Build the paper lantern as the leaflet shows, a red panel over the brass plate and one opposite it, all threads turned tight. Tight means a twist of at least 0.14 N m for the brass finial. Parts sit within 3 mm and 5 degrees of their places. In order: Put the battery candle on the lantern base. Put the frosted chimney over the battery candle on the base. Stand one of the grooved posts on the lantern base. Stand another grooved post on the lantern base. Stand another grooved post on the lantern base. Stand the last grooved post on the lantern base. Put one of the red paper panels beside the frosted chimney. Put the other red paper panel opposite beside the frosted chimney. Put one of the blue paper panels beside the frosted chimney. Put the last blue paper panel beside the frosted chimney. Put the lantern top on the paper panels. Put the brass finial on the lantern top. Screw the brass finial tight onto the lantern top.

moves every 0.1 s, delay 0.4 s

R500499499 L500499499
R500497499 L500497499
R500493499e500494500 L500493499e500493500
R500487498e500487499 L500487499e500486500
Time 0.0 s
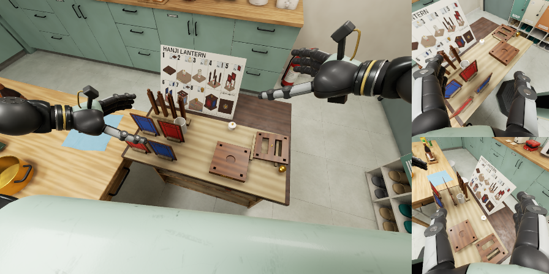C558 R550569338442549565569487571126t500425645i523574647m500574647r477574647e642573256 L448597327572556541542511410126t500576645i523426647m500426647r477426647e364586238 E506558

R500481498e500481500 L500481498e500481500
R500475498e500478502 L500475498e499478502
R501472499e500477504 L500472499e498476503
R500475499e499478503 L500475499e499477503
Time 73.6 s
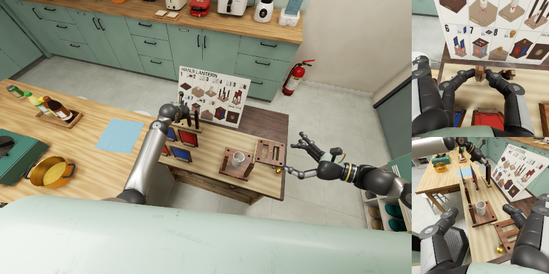C558 R581639314422538550554499584085t500448645i523600631m500550647r477600631e647551227 L476666398521571567596500471012t500515644i523408638m500485646r477410639e443634271 E506558

L500442500e521492518
L502440500i500502501r500503501e524489522
L510444498i500503501e520488522
L522453497e511489520
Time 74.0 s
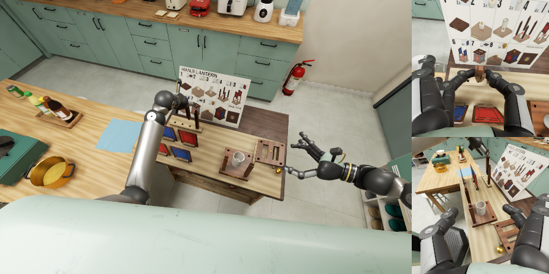C558 R581639314422538550554499584085t500448645i523600631m500550647r477600631e647551227 L476648398521571567596500471012t500515644i523415642m500485646r477418644e445633274 E506558

L536465494501501500500e500491518
L547476490
L550491485501500500500
L547508482
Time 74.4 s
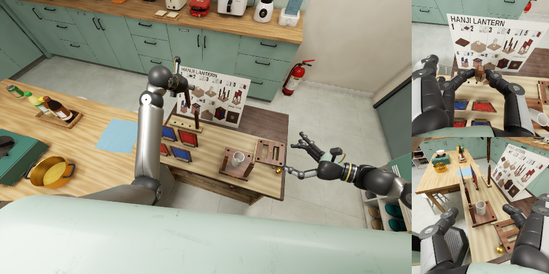C558 R581639314422538550554499584085t500448645i523600631m500550647r477600631e647551227 L479623398521571568596500471012t500515644i523420644m500485646r477422645e454629281 E506558

L541524480501501499500
L534538478
L531546475
L530547472
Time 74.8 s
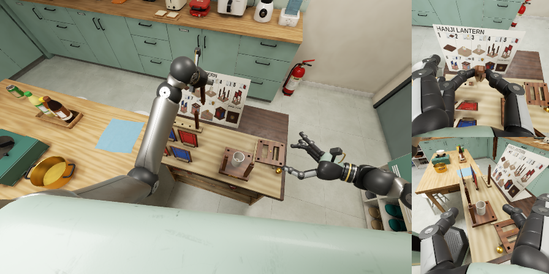C558 R581639314422538550554499584085t500448645i523600631m500550647r477600631e647551227 L500616393521570568596501470012t500515644i523422645m500485646r477422645e451626288 E506558

L530545466
L529539461499500499500
L526534457
L523531453498501500500
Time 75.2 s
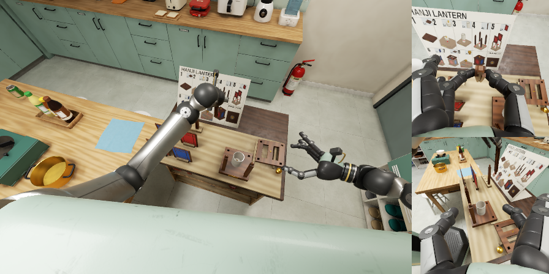C558 R581639314422539550554499584085t500448645i523600631m500550647r477600631e647551227 L516633384521569569595500470012t500515644i523422645m500485646r477422645e440626289 E506558

L516529457498501501500e499495508
L509528467e500496507
L504525480499500500500e502499501
L502518491e503502497
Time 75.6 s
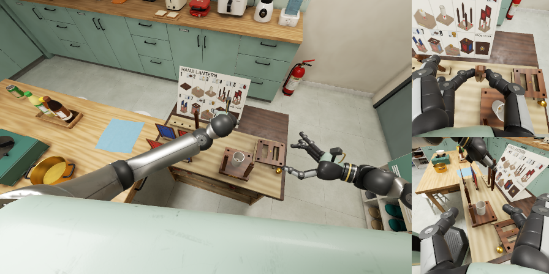C558 R581639314422538550554499584085t500448645i523600631m500550647r477600631e647551227 L528650367522570568595500470012t500515644i523422645m500485646r477422645e433623292 E506558

L500510497
L499504498
hold
L499499499
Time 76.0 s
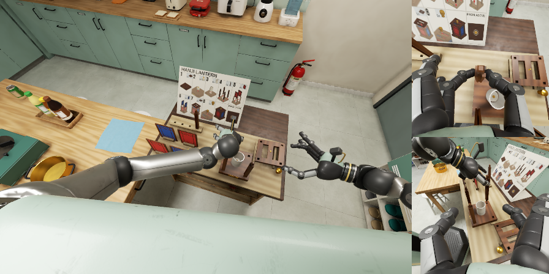C558 R581639314422538550554499584085t500448645i523600631m500550647r477600631e647551227 L532662355521571567595500470012t500515644i523422645m500485646r477422645e432622295 E506558

hold
hold
hold
L501500500501499501500
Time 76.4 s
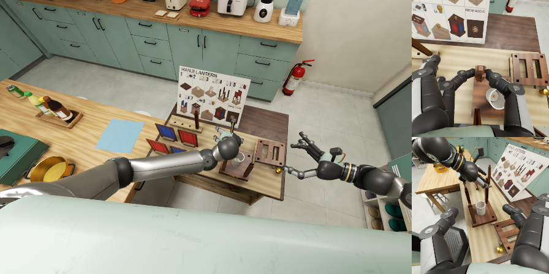C558 R581639314422538550554499584085t500448645i523600631m500550647r477600631e647551227 L532664355521572566595500470012t500515644i523422645m500485646r477422645e433622294 E506558

L502501501501499502500
L501503500
L499504499
L498504499
L498504499
L499504499
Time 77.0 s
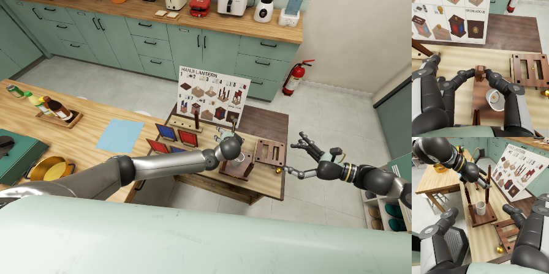C558 R581639314422538550554499584085t500448645i523600631m500550647r477600631e647551227 L533665355520571567596501470012t500515644i523422645m500485646r477422645e434621295 E506558

L500504499
L500504499
L499505499
L498505499
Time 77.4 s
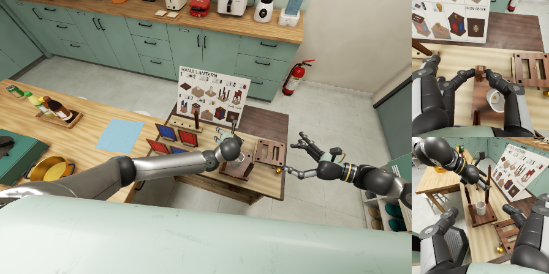C558 R581639314422538550554499584085t500448645i523600631m500550647r477600631e647551227 L533667355519571567596502471012t500515644i523422645m500485646r477422645e434622295 E506558

L499504499
hold
hold
hold
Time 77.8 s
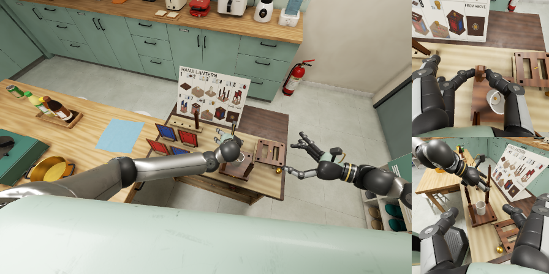C558 R581639314422538550554499584085t500448645i523600631m500550647r477600631e646551227 L533670356519571567596502471012t500515644i523422645m500485646r477422645e435622294 E506558

Lt500493498m500511496
Lt500499500m500501500
Lt500501500m500499500
L498499498
L498495496t500501499m500500499
L497489493t500501500m500500499
L495481489t500505500i500498499m500496500r500498499
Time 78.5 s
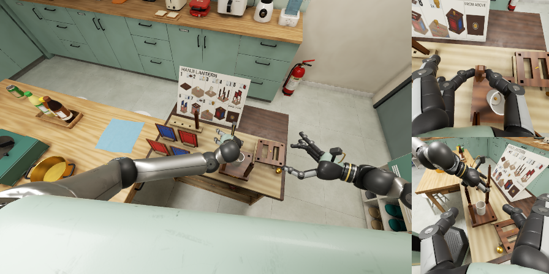C558 R581639314422538550554499584085t500448645i523600631m500550647r477600631e647551227 L533670356520571567596502471014t500516645i523422645m500484646r477422645e435622294 E506558

L493473487t500507500i500488493m500495500r500488493
L490466494501500499500t500506500i500484491r500486492
L486463505501501498500t500503500i500484490r500486492
L479464520501502497500i500486491r500485490
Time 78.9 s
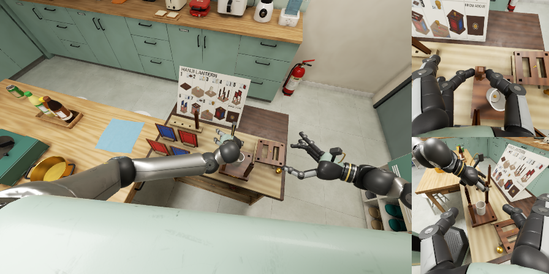C558 R581639314422538550554499584085t500448645i523600631m500550647r477600631e647551227 L532667353520572567596502470017t500517645i523422645m500483646r477422645e434622295 E506558

L472471531502501497500i500491493r500489492e484514474
L464484536503501497500i500494495r500492494e485515470
L458499535503500498500i500497497e486514468
L452511532r500498498e485511470
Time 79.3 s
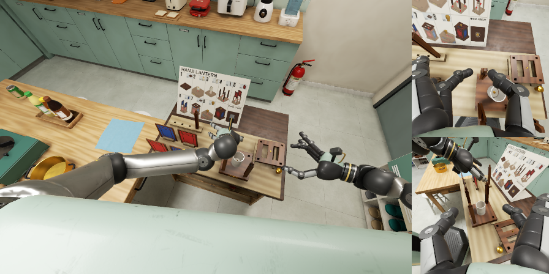C558 R581639314422538550554499584085t500448645i523600631m500550647r477600631e647551227 L528653353522570568595500469027t500523645i523406636m500478646r477408637e429620297 E506558

L450517529503499499500
L449521525503499500500
L449521522502499501500i500499500r500497497e479498487
L458521521502498501500e484496495
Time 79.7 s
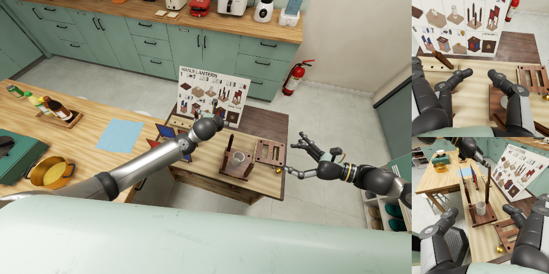C558 R581639314422538550554499584085t500448645i523600631m500550647r477600631e647551227 L512648369525567569595498468027t500523645i523399630m500478646r477398630e422626283 E506558

L472520519r500496496e492497501
L485516515r500496496e499498504
L495510511
L499505505
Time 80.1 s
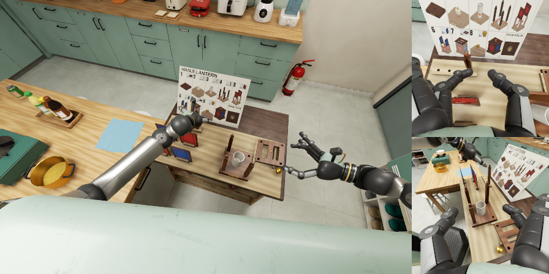C558 R581639314422538550554499584085t500448645i523600631m500550647r477600631e647551227 L491657380523566572595499470027t500523645i523397629m500478646r477401632e414627274 E506558

hold
hold
hold
L501503503
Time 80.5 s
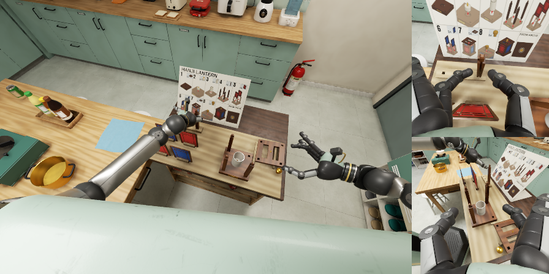C558 R581639314422538550554499584085t500448645i523600631m500550647r477600631e647551227 L485664387523565573596500470027t500523645i523397629m500478646r477400632e412626275 E506558

L502507507
L504511512
L504514516
L504512513
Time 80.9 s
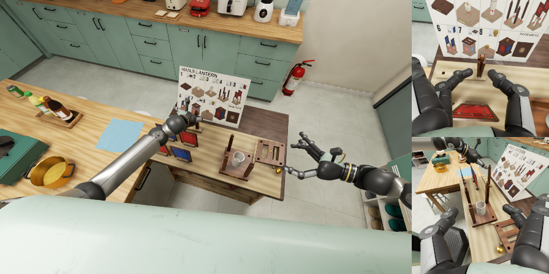C558 R581639314422538550554499584085t500448645i523600631m500550647r477600631e647551227 L485664387523565573596500470027t500523645i523397629m500478646r477400632e413626275 E506558

L502509509
L500504504
hold
hold
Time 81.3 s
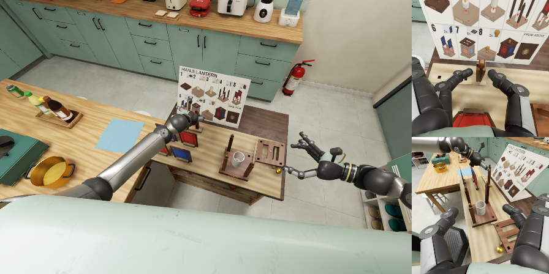C558 R581639314422538550554499584085t500448645i523600631m500550647r477600631e647551227 L487670393523565573596500470027t500523645i523397629m500478646r477400632e417627279 E506558

hold
Lt500499500r500497497
Lt500496500m500504500
hold
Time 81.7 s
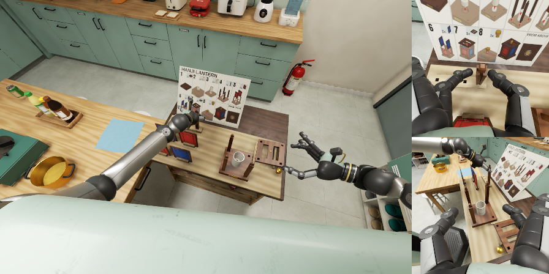C558 R581639314422538550554499584085t500448645i523600631m500550647r477600631e647551227 L488672395523565573596500470027t500523645i523397629m500478646r477400632e419627280 E506558

Lt500496500r500497497
Lt500496500m500504500
Lt500496500
Lt500496500m500504500
Lt500496500m500504500
Lt500498499m500503499
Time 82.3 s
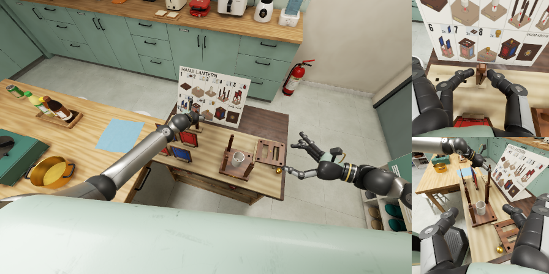C558 R581639314422538550554499584085t500448645i523600631m500550647r477600631e647551227 L488672394523565573596500470021t500520645i523397629m500481646r477401632e419627280 E506558

Lt500493497i500503502m500511495r500499499
Lt500488495i500506505m500519491r500502501
Lt500486494i500506505m500521490r500505504
L499498499i500506505r500505504
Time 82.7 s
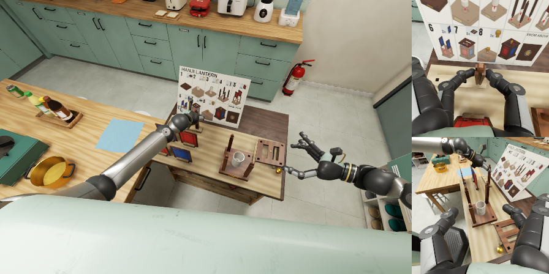C558 R581639314422538550554499584085t500448645i523600631m500550647r477600631e647551227 L488672395523565573596500470015t500517645i523397629m500484647r477401633e419627280 E506558

L499493499i500506505m500520491r500504503
L499487499i500507505
L499478499i500507505r500502501e496497504
L500470499
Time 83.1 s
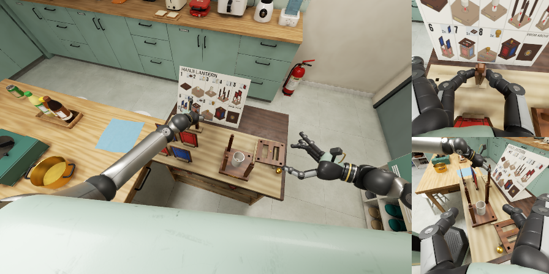C558 R581639314422538550554499584085t500448645i523600631m500550647r477600631e647551227 L488672394523565573596500470012t500515644i523402633m500485645r477406636e419627280 E506558

L505470498i500506504r500501501
L514477495500501499500i500504502r500504502
L529488490501501498500
L542500485501501498500e517501507
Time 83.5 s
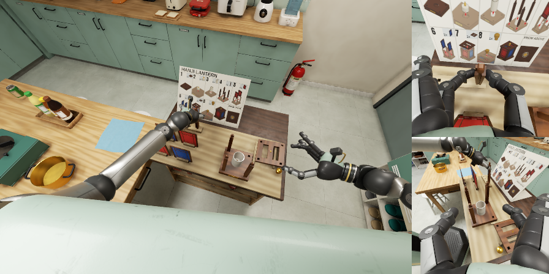C558 R581639314422538550554499584085t500448645i523600631m500550647r477600631e647551227 L488666394523565573596500470012t500515644i523409639m500485645r477410639e418626281 E506558

L552507480500501498500i500503502r500504502e521501508
L554508477500500498500i500504502r500504502e525502508
L556503472500500498500e528501508
L554497469i500502501r500504502e528499509
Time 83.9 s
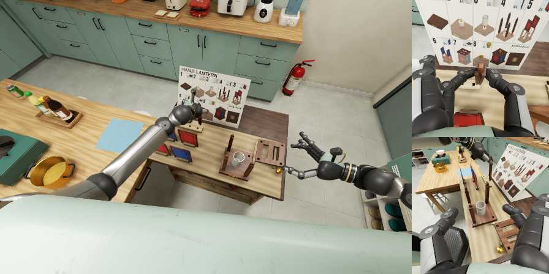C558 R581639314422539550554499584085t500448645i523600631m500550647r477600631e647551227 L495657392524564573595499470012t500515644i523415642m500485645r477414641e421626282 E506558

L551487467i500502501e528496512
L548481466501500500500e528493515
L547477463501500501500e531489519
L545478460e533485522
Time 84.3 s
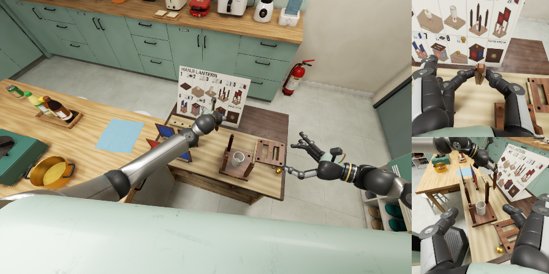C558 R581639314422538550554499584085t500448645i523600631m500550647r477600631e647550227 L519660383527564572595496469012t500515644i523419644m500485645r477418643e431627285 E506558

L542482458499499502500e536482523
L539488458499499503500e538481520
L531501463
L520515472500500502500
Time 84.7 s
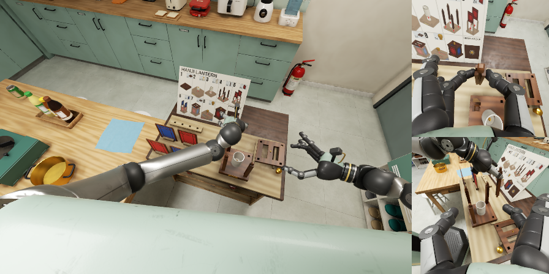C558 R581639314422538550554499584085t500448645i523600631m500550647r477600631e647551227 L540653368526563573595496469012t500515644i523420645m500485645r477420645e443624292 E506558

L510528483
L504534492
L500528497
L499516498
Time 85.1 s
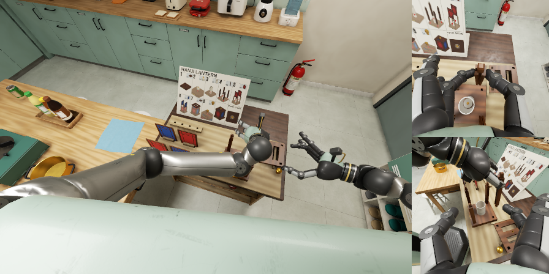C558 R580639314422538550554499584085t500448645i523600631m500550647r477600631e646551227 L557649351524564573595499470012t500515644i523420645m500485645r477420645e457616300 E506558

L498507499
hold
hold
L499499499
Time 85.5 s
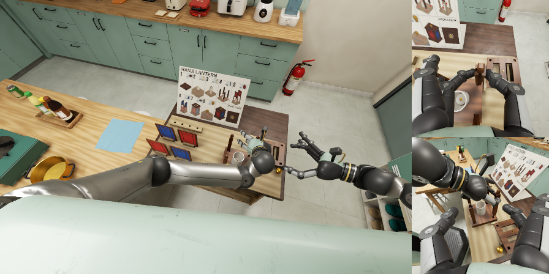C558 R580639314422539550554499584085t500448645i523600631m500550647r477600631e646551227 L560662347523565573595500470012t500515644i523420645m500485645r477420645e462620294 E506558

L499499499500499500500
L499501499500497501500
L499503499500496501500
L500503498500497500500
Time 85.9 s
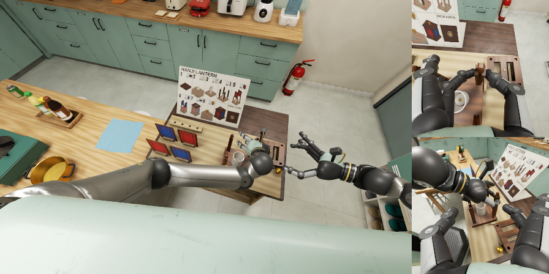C558 R580639314422538550554499584085t500448645i523600631m500550647r477600631e646551227 L560664347523565573595500469012t500515644i523420645m500485645r477420645e461621293 E506558

L499504499
L498504499
L498504499
L498504499e501500500
